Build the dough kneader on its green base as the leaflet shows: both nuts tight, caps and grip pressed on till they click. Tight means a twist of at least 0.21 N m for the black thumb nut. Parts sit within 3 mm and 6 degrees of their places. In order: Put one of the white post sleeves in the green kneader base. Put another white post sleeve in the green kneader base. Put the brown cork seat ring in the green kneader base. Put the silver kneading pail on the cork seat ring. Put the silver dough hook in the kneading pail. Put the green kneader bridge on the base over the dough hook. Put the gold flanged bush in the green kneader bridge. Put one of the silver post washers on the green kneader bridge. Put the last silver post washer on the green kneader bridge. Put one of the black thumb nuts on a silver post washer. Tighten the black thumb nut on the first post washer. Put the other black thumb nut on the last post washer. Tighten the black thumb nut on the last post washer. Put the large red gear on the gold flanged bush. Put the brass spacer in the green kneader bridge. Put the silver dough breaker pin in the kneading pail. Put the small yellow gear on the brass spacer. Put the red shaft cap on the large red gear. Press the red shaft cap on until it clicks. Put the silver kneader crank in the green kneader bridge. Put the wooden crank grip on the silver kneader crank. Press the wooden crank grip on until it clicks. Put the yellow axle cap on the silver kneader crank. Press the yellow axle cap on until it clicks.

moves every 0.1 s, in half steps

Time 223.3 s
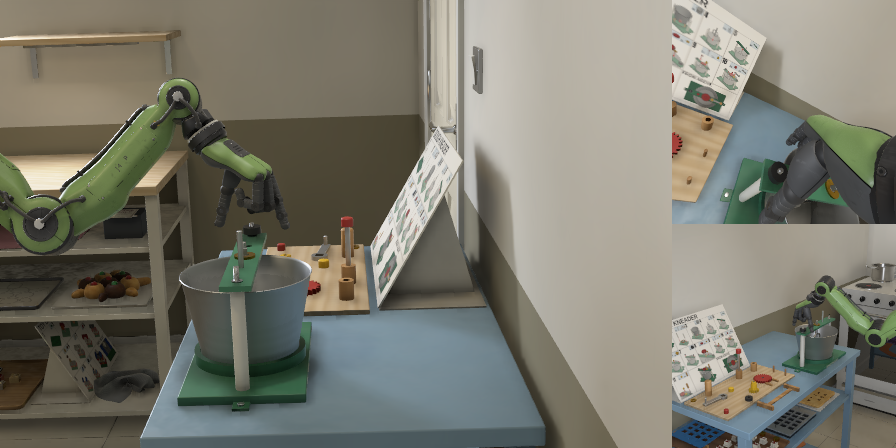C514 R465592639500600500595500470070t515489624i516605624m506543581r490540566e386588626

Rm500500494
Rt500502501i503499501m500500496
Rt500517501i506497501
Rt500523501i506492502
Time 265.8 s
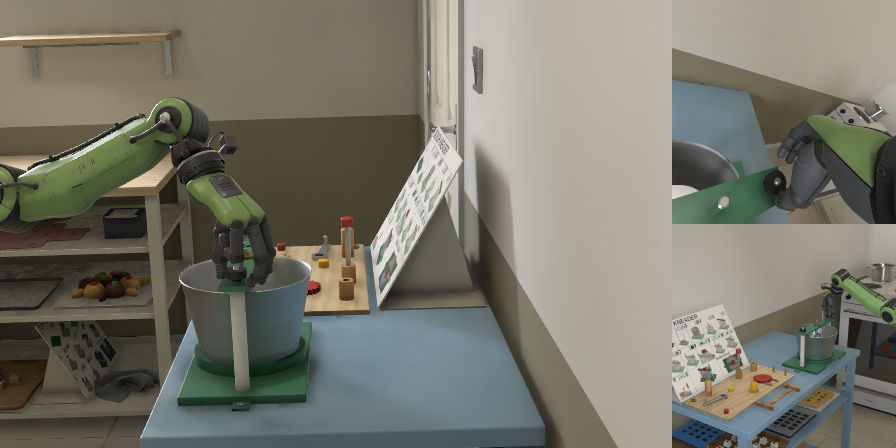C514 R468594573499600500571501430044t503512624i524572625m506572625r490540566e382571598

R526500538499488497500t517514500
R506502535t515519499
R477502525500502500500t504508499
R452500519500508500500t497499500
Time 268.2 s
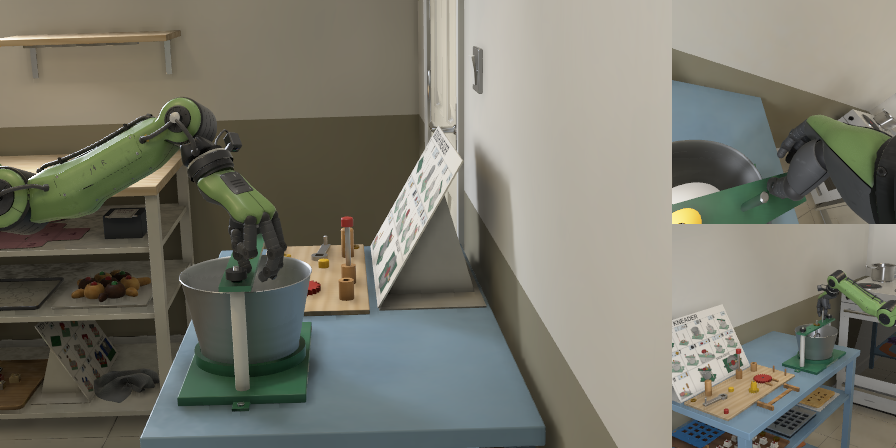C514 R469595581500600500575500434031t520526625i524572626m506572625r490540566e382574601

R445498512500514500500t495497500
R456500498500516500500t496496500
R463502484501516503500m498491499
R463502476501518503500m497484498
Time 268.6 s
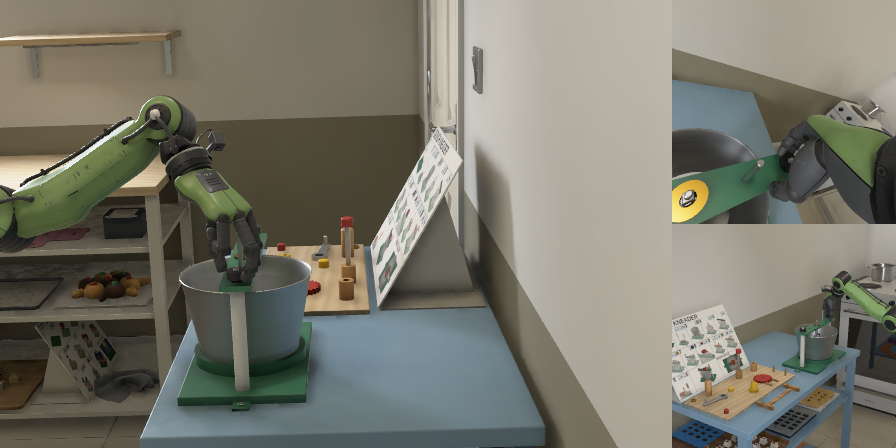C514 R462594581501600499568499427044t515522624i526577626m508585627r490540566e377578598

R458502473501520503500i498494499m498482497
R460502470501520503500i495488499m499482497
R469502466501518503500i494483498m500490497
R499500468i497487498m500502500
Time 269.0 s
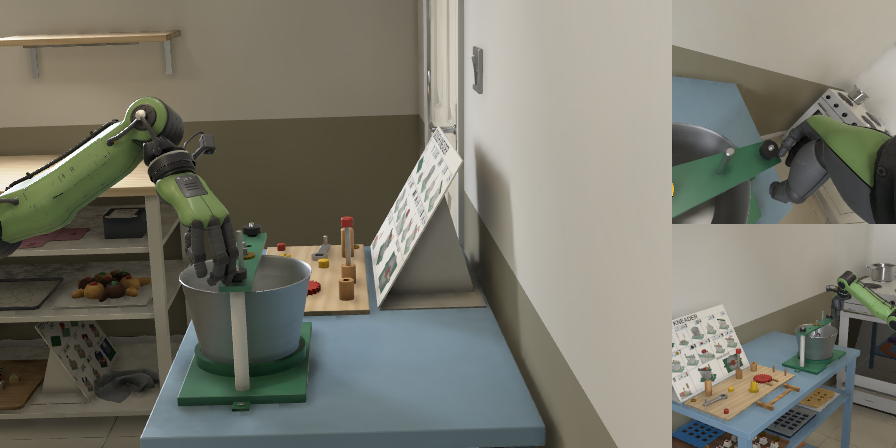C514 R455594575500600500559499419031t515522624i523571625m506565624r490540566e374579594

R527500472500498500500i500499500m501506501
R544502483500488500500i501503501
R548500492500484500500m500503501
R539498501500484500500i501502500
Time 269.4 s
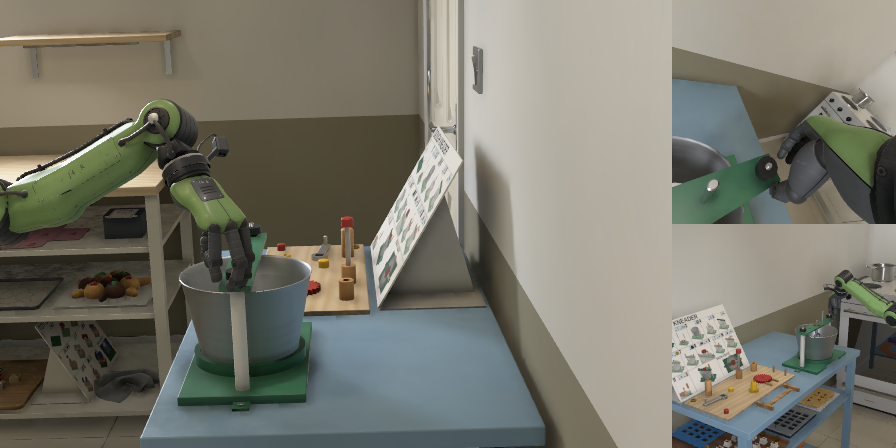C514 R463595571500600500563500422034t515522624i523570625m506571625r490540566e378574595

R534498510500484500500
R530500519498484499500t503503500i500501500
R530500524499486497500t507506500
R521498518499492497500t512509500
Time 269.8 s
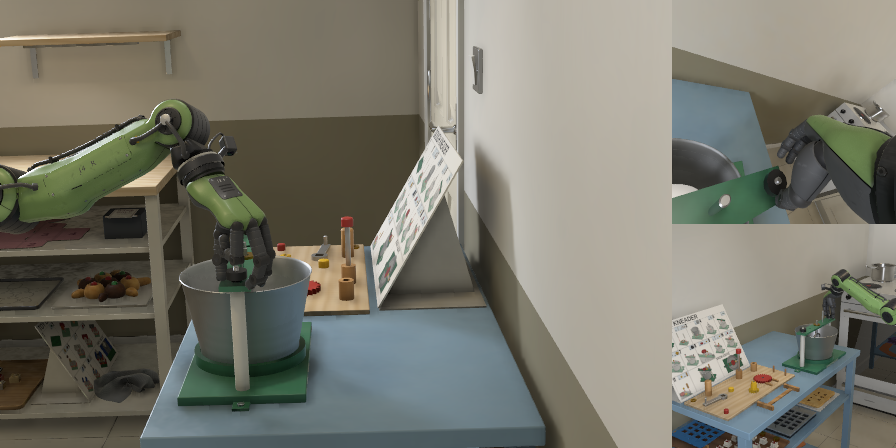C514 R468595573499600500571500430042t502514624i524572625m506571625r490540566e381571598

R515498514t518511500
R510500511501500498500t522515500
Rt525517500
R509498508t527519499
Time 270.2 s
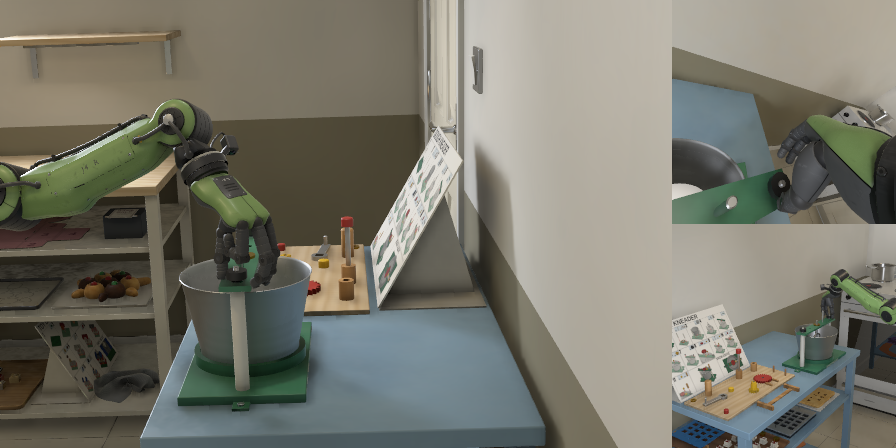C514 R469595574499600500573501432044t501512623i523572625m506571625r490540566e382571599

Rt529522498
R511496516499500497500t531524497
R508494524499498497500t532526496
R500494526499502497500t531529495
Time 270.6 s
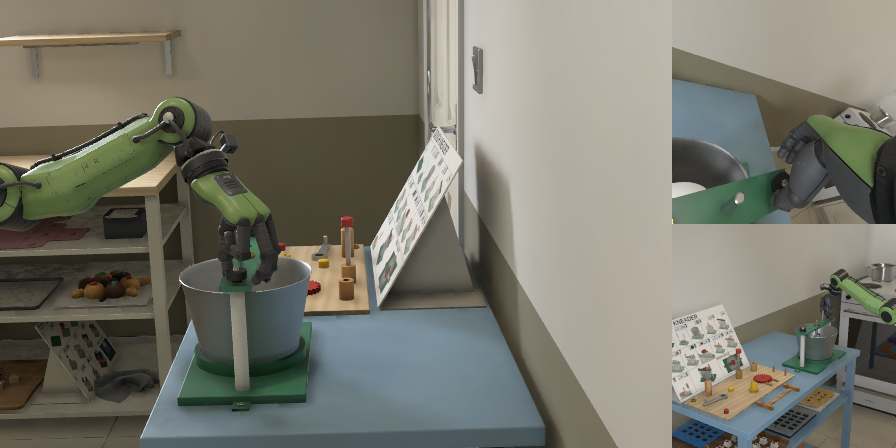C514 R470594577500600500575499433035t523521624i523572625m506571625r490540566e383571600

R480498513500508500500t507514497
R466492497500512500500t489492503
R466486483500514500500t483486504
R480490487t486487503
